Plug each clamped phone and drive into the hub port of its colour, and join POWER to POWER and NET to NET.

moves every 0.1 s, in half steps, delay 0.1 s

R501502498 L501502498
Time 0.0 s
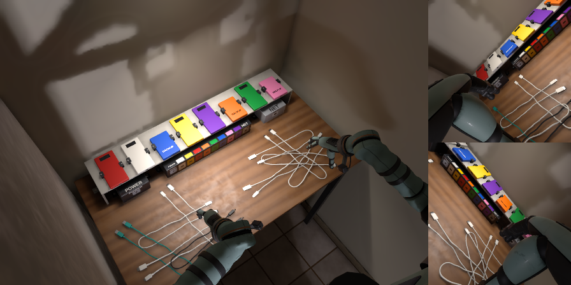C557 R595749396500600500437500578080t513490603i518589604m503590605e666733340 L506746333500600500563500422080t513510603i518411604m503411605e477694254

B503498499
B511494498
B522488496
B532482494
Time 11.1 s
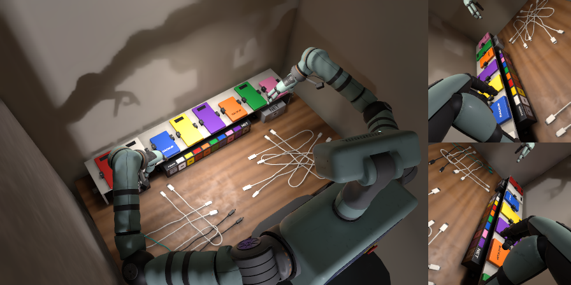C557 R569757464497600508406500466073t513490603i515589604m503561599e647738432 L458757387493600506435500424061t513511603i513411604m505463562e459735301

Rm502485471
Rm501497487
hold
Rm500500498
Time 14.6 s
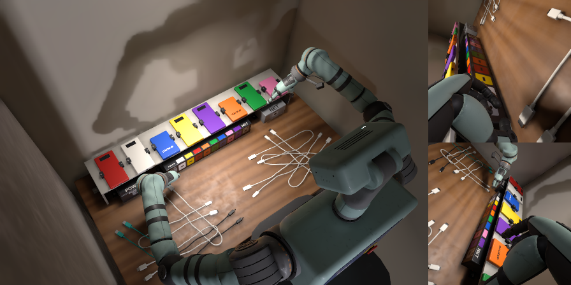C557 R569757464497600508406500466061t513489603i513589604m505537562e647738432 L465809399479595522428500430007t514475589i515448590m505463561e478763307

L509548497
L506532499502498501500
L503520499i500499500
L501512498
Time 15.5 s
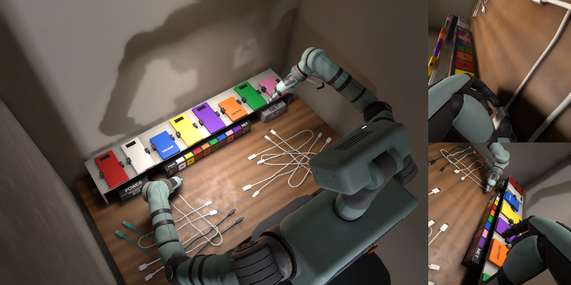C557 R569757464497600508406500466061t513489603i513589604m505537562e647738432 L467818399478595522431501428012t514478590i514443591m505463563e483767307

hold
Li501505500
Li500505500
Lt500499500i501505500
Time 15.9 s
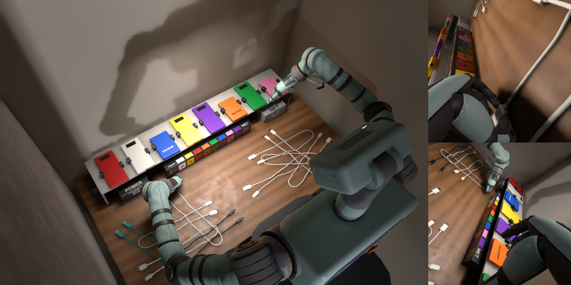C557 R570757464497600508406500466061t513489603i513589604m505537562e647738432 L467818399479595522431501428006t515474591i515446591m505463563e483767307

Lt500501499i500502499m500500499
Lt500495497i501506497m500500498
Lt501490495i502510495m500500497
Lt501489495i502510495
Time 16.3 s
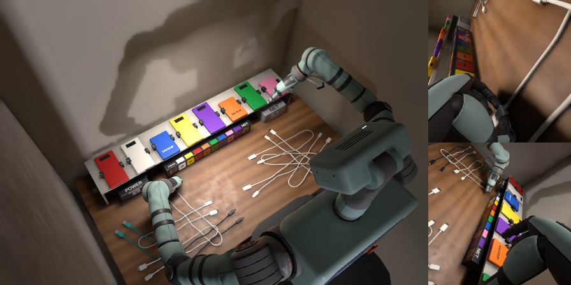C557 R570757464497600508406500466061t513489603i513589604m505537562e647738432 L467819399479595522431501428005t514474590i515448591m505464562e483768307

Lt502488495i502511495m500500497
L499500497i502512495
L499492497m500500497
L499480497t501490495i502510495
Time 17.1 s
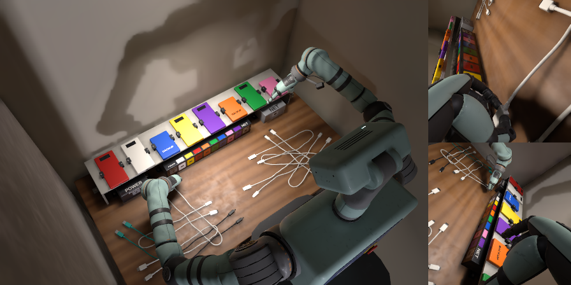C557 R569757464497600508406500466061t513489603i513589604m505537562e647738432 L467814398478595521431500428004t515473590i515449592m505463555e481766306

hold
L502498497
L512488489500502500500
L527476485500506500500
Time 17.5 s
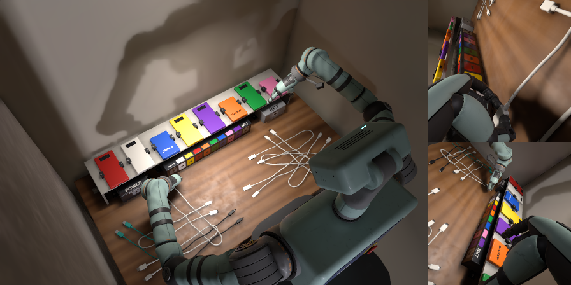C557 R569757464497600508406500466061t513489603i513589604m505537562e647738432 L467813398478595521431500428005t515473590i515449592m505462553e481766306

L562476501500514500500
L591482523500520500500i501506497m500500499
L593496541500520500500i501505497e522512542
L576508552500520500500e526510554
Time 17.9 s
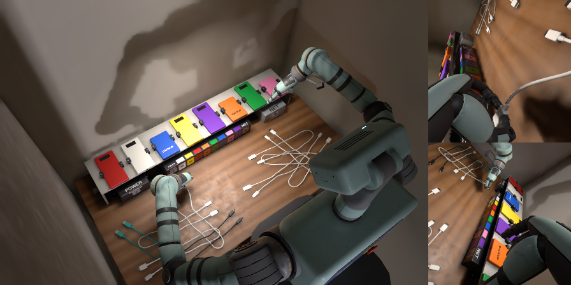C557 R569757464497600508406500466061t513489603i513589604m505537562e647738432 L479808399480595523424500435005t515473590i515449592m505462553e482767305

L541514543500514500500
L506514526500508500500
L497510512
hold
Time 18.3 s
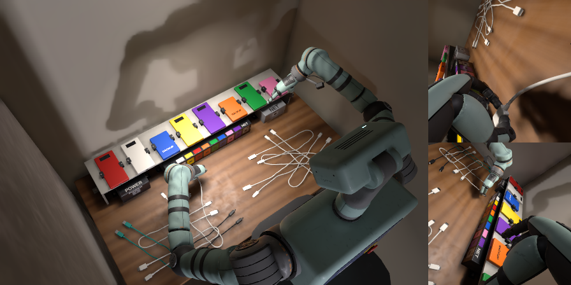C557 R569757464497600508406500466061t513489603i513589604m505537562e647738432 L489811409483595525417500444005t515473590i516449591m505462552e486768315

hold
hold
hold
L483502503503496499500
L467502506504492498500
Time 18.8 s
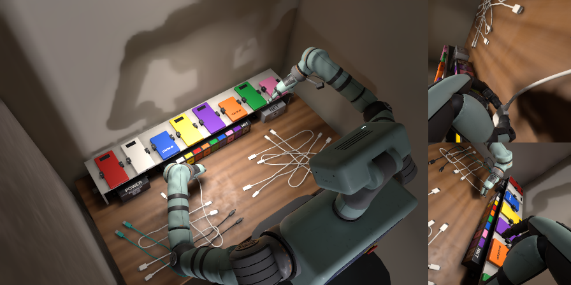C557 R569757464497600508406500466061t513489603i513589604m505537562e647738432 L489811409483595525417500444005t515473590i516449591m505462552e486768316

L464500510501490498500
L468500512501490498500
L480502511
L492500509
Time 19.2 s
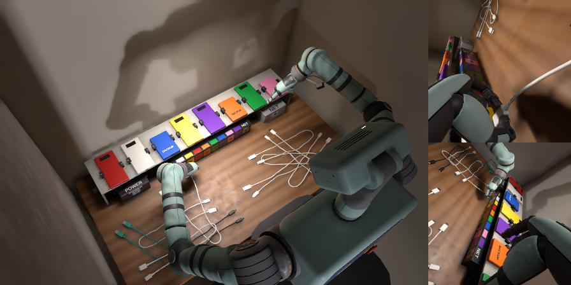C557 R569757464497600508406500466061t513489603i513589604m505537562e647738432 L482811412483595525421502438005t515473590i516449591m505462552e485766318

L495500504502498501500
hold
hold
hold
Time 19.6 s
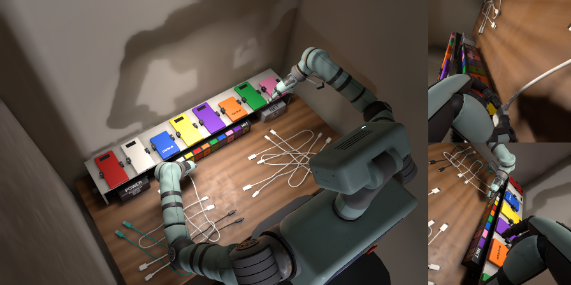C557 R569757464497600508406500466061t513489603i513589604m505537562e647738432 L480811413482595526422503437005t515473590i516449591m505462552e485766319

hold
L500502500
L498502503
L497500505
L498500503
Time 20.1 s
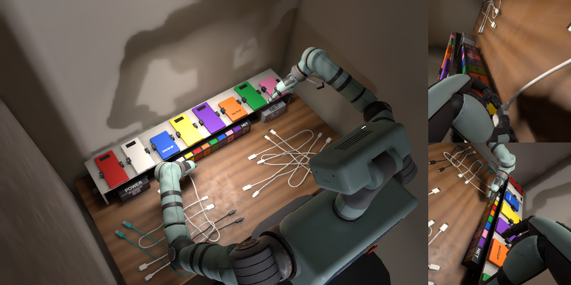C557 R569757464497600508406500466061t513489603i513589604m505537562e647738432 L480811414482595526422502437005t515473590i516449591m505462552e485766319

L498502503
L498502503
L496500502
Lt501494497i500506497
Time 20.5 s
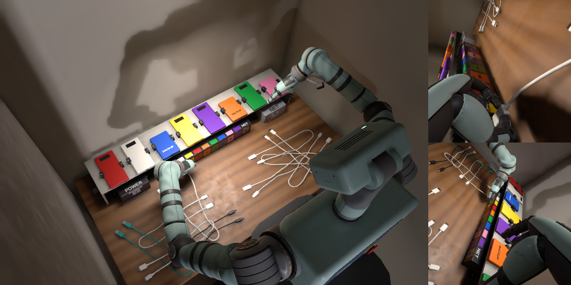C557 R569757464497600508406500466061t513489603i513589604m505537562e647738432 L479811414482595526422502437005t515473590i516449591m505462552e485765321

Lt501493497i501507496
Lt501491496i501509495
L497502501t501490496i502510495
Lt501489495i502511494
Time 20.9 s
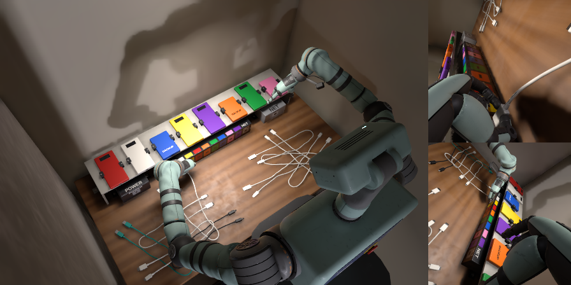C557 R570757464497600508406500466061t513489603i513589604m505537562e647738432 L479811415482595526422502437005t516473590i515449591m505462552e485765321

Lt500488494
Lt500487494i502512494
hold
Li502513493
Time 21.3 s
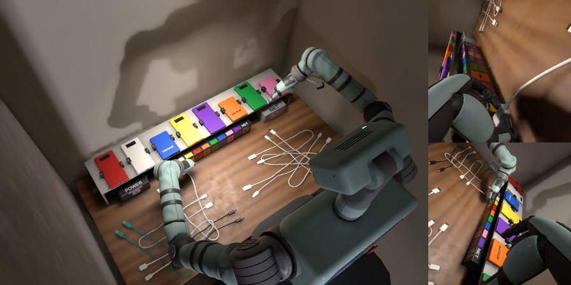C557 R570757464497600508406500466061t513489603i513589604m505537562e647738432 L479811415482595526422502437005t516473590i515449591m505462552e485765321

L497502501t501479488i504520487m500500501
L496502502t502475483i505523482
L496500502i504523481
L495500504t503474482i505524481
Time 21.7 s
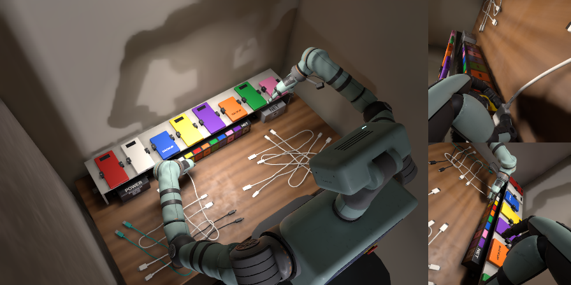C557 R569757464497600508406500466061t513489603i513589604m505537562e647738432 L479811415482595526422502437004t516473591i516449592m505462553e485765321

L492502504m500500499
L491502503
L489502502
L489500502
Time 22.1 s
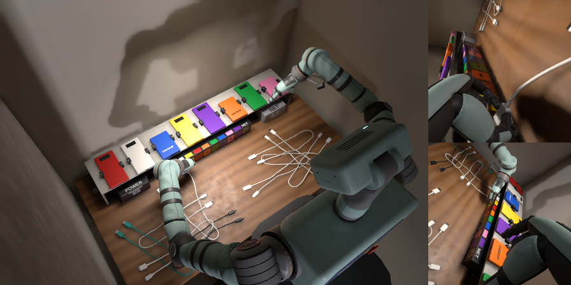C557 R570757464497600508406500466061t513489603i513589604m505537562e647738432 L479811416482595526422502438004t519472591i515449592m505462553e485764322

L491500503
L492500504
L492502504
L491504506t498475481i506525479
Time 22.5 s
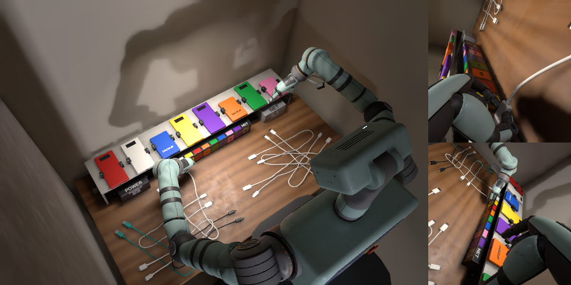C557 R570757464497600508406500466061t513489603i513589604m505537562e647738432 L478811416482595526422502438003t520472591i515448592m505462552e485764323

L489504505
L488502504t498477483
hold
Lt499477483i506525481
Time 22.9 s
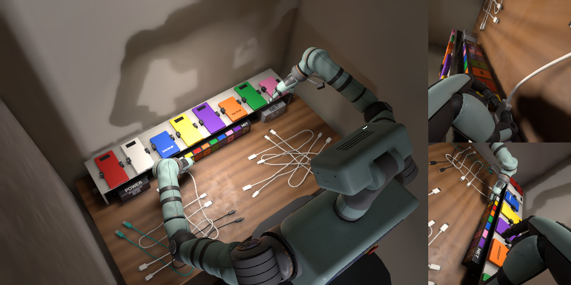C557 R570757464497600508406500466061t513489603i513589604m505537562e647738432 L478811417482595526422503438002t520470590i515449592m505462552e485764324

hold
hold
hold
L492502497496498502500
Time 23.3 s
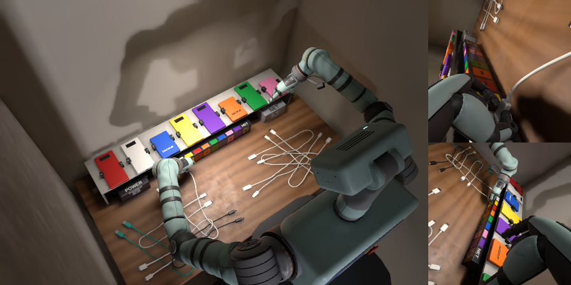C557 R570757464497600508406500466061t513489603i513589604m505537562e647738432 L478811417482595526422503438002t520470590i515448592m505462552e485764324

L495502494t498480486i505522484
L498502492498500503500t498483489i504520487
L499502487499500502500t498485491i504518489
L504502483t498487492i504517490
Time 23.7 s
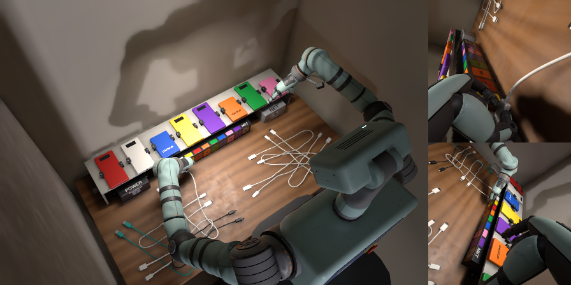C557 R570757464497600508406500466061t513489603i513589604m505537562e647738432 L478811417481595525422501438002t519470590i515448592m505462552e484764323

L509502480t498488493i503516491
L517502478t499489493
L527500482t500491494i503513492
L528502490t499495497i501509495
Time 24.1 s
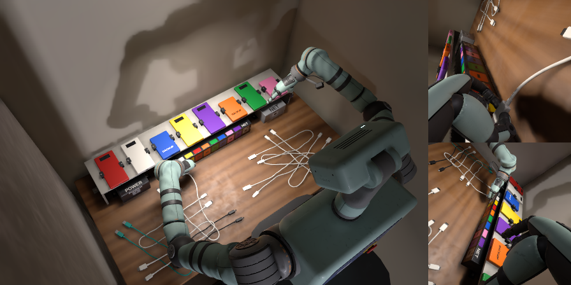C557 R569757464497600508406500466061t513489603i513589604m505537562e647738432 L480811414481595524422500437002t517471590i515448593m505462552e484765320

L522502496t500496498i500507496
L513500499
Li500506497
hold
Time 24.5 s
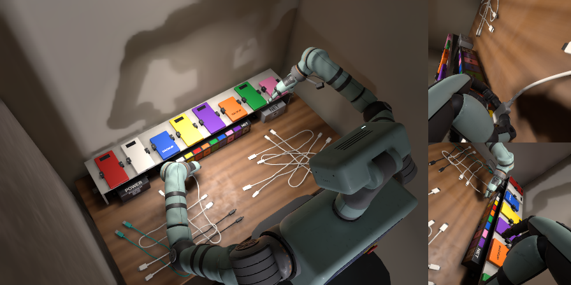C557 R569757464497600508406500466061t513489603i513589604m505537562e647738432 L484811412481595524422500437004t516472590i515449592m505462552e485767318

hold
L501502498
L506500492
L509496480500498500500
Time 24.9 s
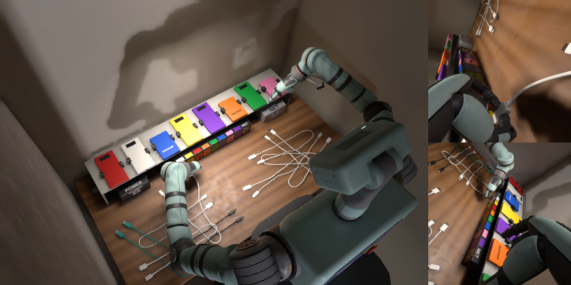C557 R569757464497600508406500466061t513489603i513589604m505537562e647738432 L485811412481595524422500437004t516473590i515449592m505462552e486767318

L498494464500494500500
L474494453500492500500
L447498454500490500500t502494498
L427500462500490500500t501495498e483492472
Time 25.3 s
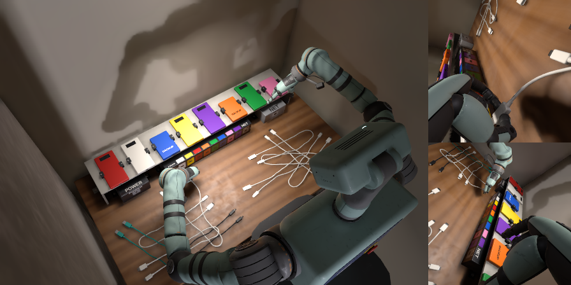C557 R570757464497600508406500466061t513489603i513589604m505537562e647738432 L481810404479595524425500434004t516473590i515449592m505462552e484768310

L427514472498490499500
L446538480498492499500
L467544487500494500500
L487534494t501493498i501506497
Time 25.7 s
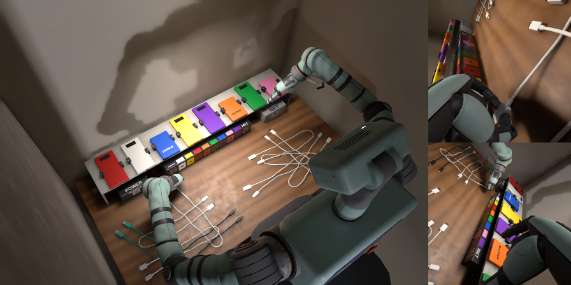C557 R569757464497600508406500466061t513489603i513589604m505537562e647738432 L468815399479595521430500429004t517473590i515449592m505462552e482766307

L498522496t500495498i501505497
hold
L501504498499498502500i501505498
Lt501493498i501506498
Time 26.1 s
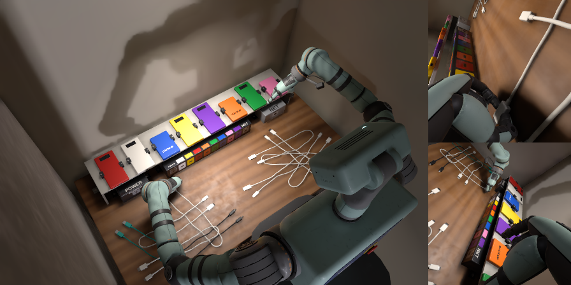C557 R569757464497600508406500466061t513489603i513589604m505537562e647738432 L466818398478595521430500428004t518473590i515449592m505462552e483767307

Lt501492497i501507497
Lt500496499i500504499
Lt499500500i500501500
Lt500501500i500499500
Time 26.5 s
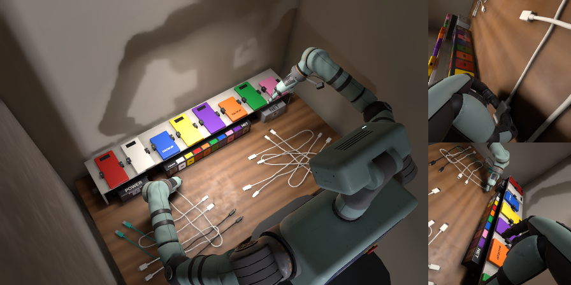C557 R569757464497600508406500466061t513489603i513589604m505537562e647738432 L466818398478595521431500428004t518472590i515449592m505462552e483767307

Lt500502500i500498500
Lt500503500i500497500
Lt500504501i500497500
Lt498510501i499490500m500501504
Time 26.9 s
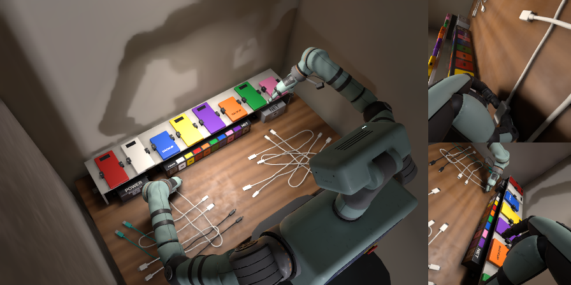C557 R569757464497600508406500466061t513489603i513589604m505537562e647738432 L466818398478595521431500428007t518475590i515447591m505462552e483767307

Lt496512501i498488500m500500505
Lt495512501i498488500m500500505
Lt496508500m500500505
Lt497505499m500500505
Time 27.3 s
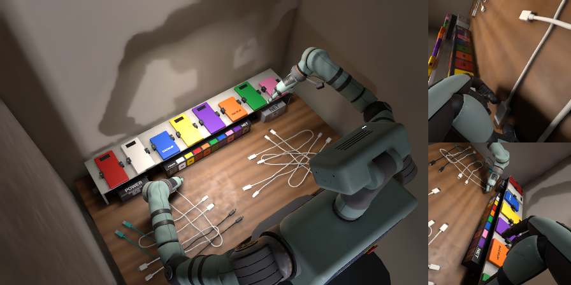C557 R569757464497600508406500466061t513489603i513589604m505537562e647738432 L466818398478595521431500428024t514486591i513435591m505463557e483767307

Lt500500499i500499500
Lt501493499i501506499m500500501
L498502496t502488498i502511498m500500497
L494500491t502487498i502512497m500500497
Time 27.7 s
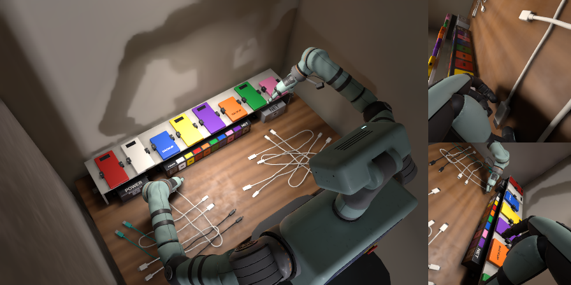C557 R569757464497600508406500466061t513489603i513589604m505537562e647738432 L466819398478595521431500428023t513485590i514437590m505463561e483767307

L492496490t501490498i501509498
L495484494t501493499i501506499m500500497
L497464498t499508502i498492503m500500504
L497446501
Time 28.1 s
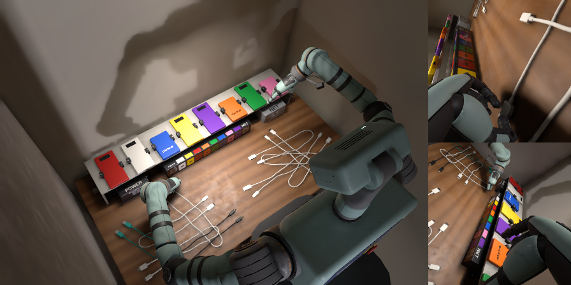C557 R569757464497600508406500466061t513489603i513589604m505537562e647738432 L465816397478595521431500428005t514473588i515448588m505463557e482767305

L497432505t499509502
L494438505
L495458504
L499478502
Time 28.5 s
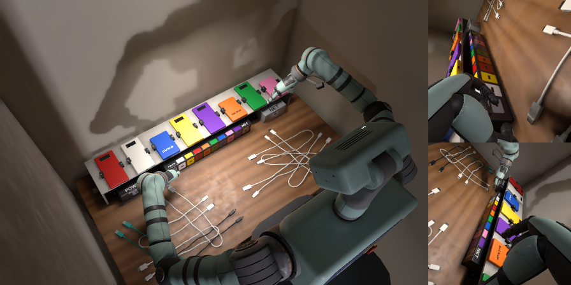C557 R569757464497600508406500466061t513489603i513589604m505537562e647738432 L464802398478595521431500428020t513483591i514438591m505463562e477762305

L500492500
hold
hold
L509532494502488501500t501497500i500502500
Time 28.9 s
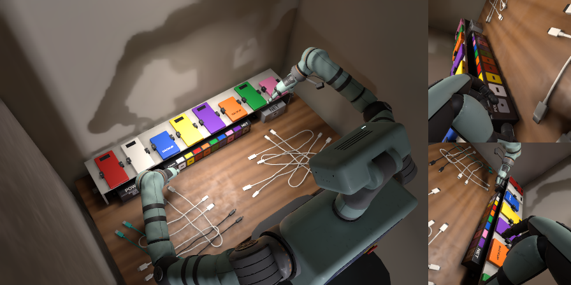C557 R569757464497600508406500466061t513489603i513589604m505537562e647738432 L464800398478595521431500428020t513483591i514438591m505463562e476761305

L515562489502478501500t501495500i501505500e538538483
L515568489502476501500
L514564490502480501500t500499500i500501500
L510548492502488501500t500496499i500504499m500500498
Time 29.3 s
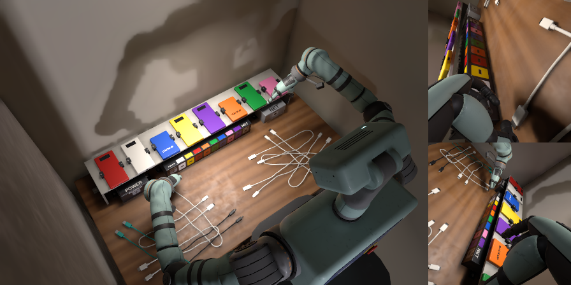C557 R569757464497600508406500466061t513489603i513589604m505537562e647738432 L466812397474595518442500418014t514479591i514442591m505463562e482767302

L505532496501494503500t500499500i500501500m500501500
L503520499t500499499i500504499m500500499
L501512498t500501500i500499501m500500501
L501506498i500499501
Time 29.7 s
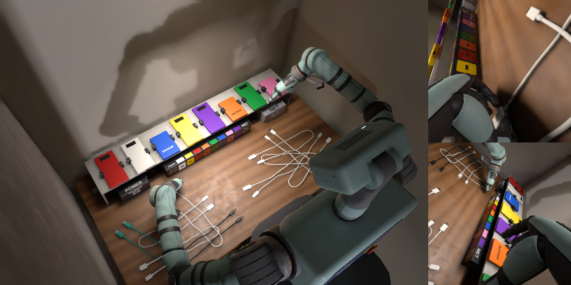C557 R569757464497600508406500466061t513489603i513589604m505537562e647738432 L467819396473595517446500416011t514478590i515444591m505463562e486770301

hold
hold
Lt501498500i500501501
Lt501496500i500504501
L501506498500500500500
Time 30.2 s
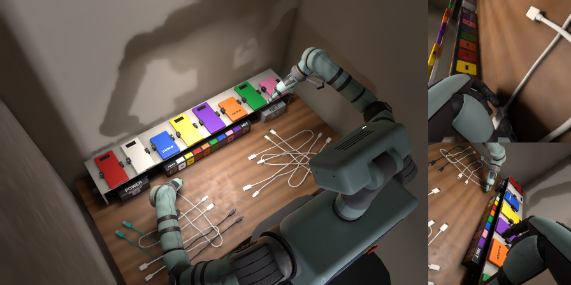C557 R569757464497600508406500466061t513489603i513589604m505537562e647738432 L467819396473595518446500416011t514477590i515444591m505463562e486770302

L499506497t500496501i500504501
Li500504501
Li500504501
Lt500500499i500502499
Lt500495497i501506497m500500498
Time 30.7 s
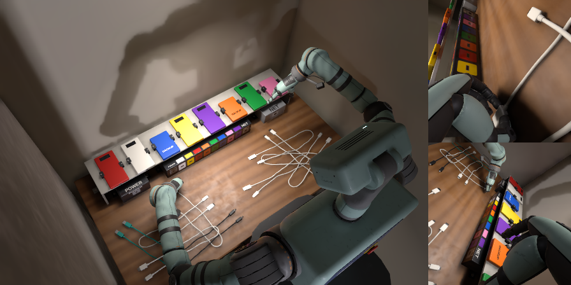C557 R570757464497600508406500466061t513489603i513589604m505537562e647738432 L467818396473595518446500416005t514473591i515448592m505463562e486770302

Lt501490494i502510494m500500497
Li502511495
L501504496t502489495i502512495m500500497
L501500496
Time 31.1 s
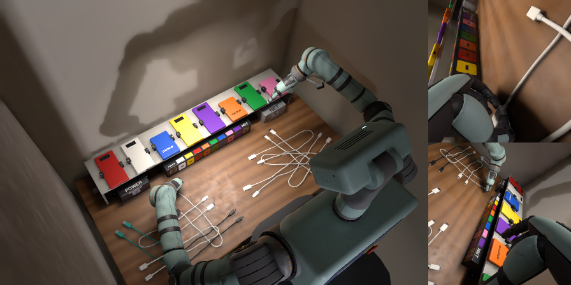C557 R569757464497600508406500466061t513489603i513589604m505537562e647738432 L467819396473595518446500416004t514473590i515448590m505463560e486770302

L499492497m500500497
L499480497t501488494
L501472498t500492496i501508496m500500497
L501480498t500496498i501505498
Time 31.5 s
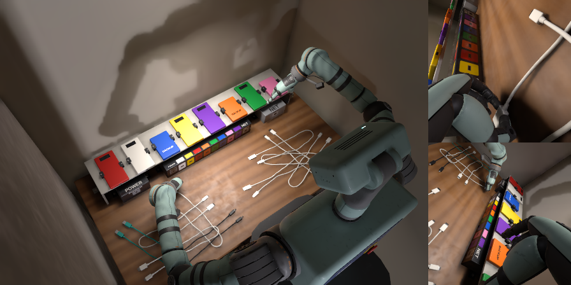C557 R569757464497600508406500466061t513489603i513589604m505537562e647738432 L467816396473595518446500416004t515473590i515449591m505463557e485770301

Lm500500498
Lm500499498
Lt500495498
L501498498
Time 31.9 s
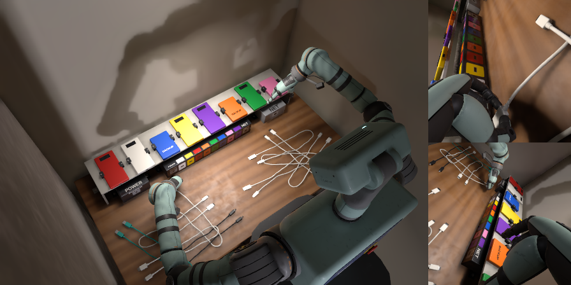C557 R569757464497600508406500466061t513489603i513589604m505537562e647738432 L467814396473595518446500416005t515474590i515449591m505463554e484769301

L511486495500506500500
L528474495500514500500
L561476510499526497500
L590484532499538497500
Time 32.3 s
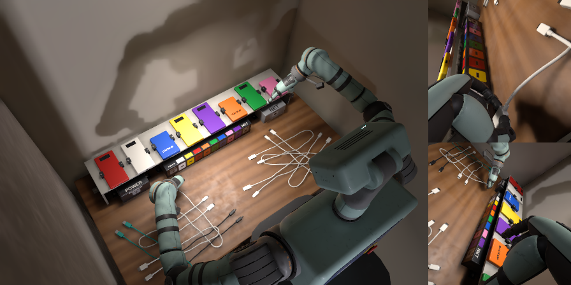C557 R569757464497600508406500466061t513489603i513589604m505537562e647738432 L470810396474595519442500419005t515474590i515449591m505462553e483768300

L589496546498540499500t501493498i501507497e512502557
L572508551498536499500
L538514543499526497500t501494498i501506497
L507516529501514498500t501493497i501507497
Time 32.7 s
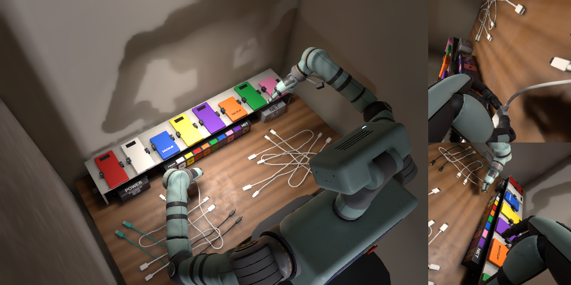C557 R569757464497600508406500466061t513489603i513589604m505537562e647738432 L488809405481595524421500438005t515474590i515449592m505462553e485768310

L497510512t501491496i502509496
Lt501490495i502510495
L501500498500500500500t500494497i501506497m500500499
hold
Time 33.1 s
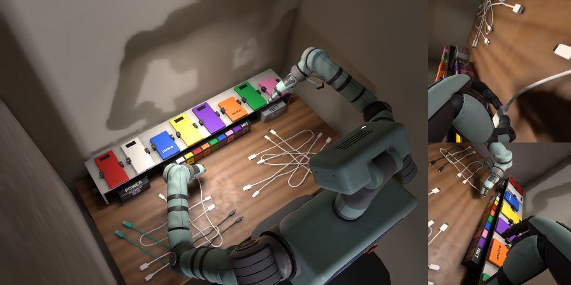C557 R569757464497600508406500466061t513489603i513589604m505537562e647738432 L489811409483595526418501443005t515473591i515449592m505462553e486767315

L497502501
L483502503500498500500
L471502507501496498500
L467502509501496498500
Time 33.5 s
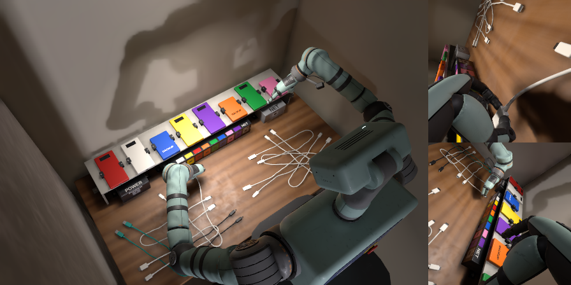C557 R570757464497600508406500466061t513489603i513589604m505537562e647738432 L487811410483595525418500443005t514474590i515449592m505462552e485767316

L470502511499496497500
L479500513
L489500509500498500500
hold
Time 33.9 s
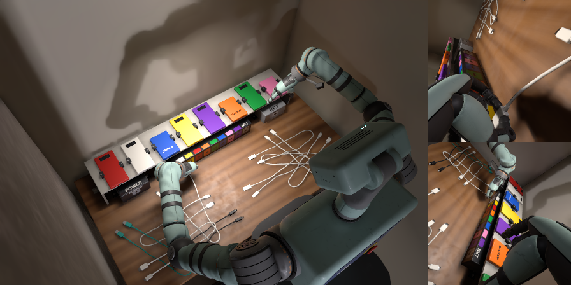C557 R569757464497600508406500466061t513489603i513589604m505537562e647738432 L481811413484596525419502441005t514474590i515449592m505462552e484765320

hold
hold
hold
hold
